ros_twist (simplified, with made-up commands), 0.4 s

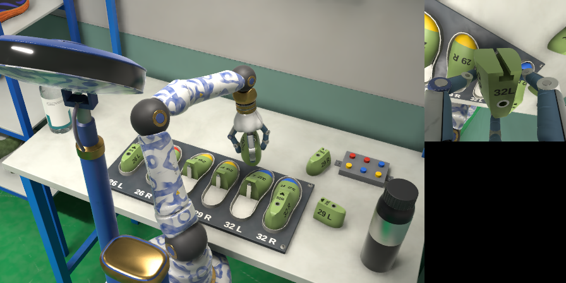R 434 -35 133, -7 -19 -98, -4 -98 19, 66, tips 0 -42 146, 37 21 146, -33 19 146. Base. Camera -656 -405 1156, 69 32 -65, 42 -91 1

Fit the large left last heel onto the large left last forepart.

twist: {linear: {x: -0.243, y: -0.042, z: -0.002}, angular: {x: -0.09, y: 0.06, z: -0.83}}
gripper: {position: 0.051}
thumb: {thumb_x: 0.000, thumb_y: 0.000, thumb_z: 0.000}
index: {index_x: 0.000, index_y: 0.000, index_z: 0.000}
middle: {middle_x: 0.000, middle_y: 0.000, middle_z: 0.000}
cmd_vel: {linear: {x: 0.000, y: 0.000}, angular: {z: 0.000}}
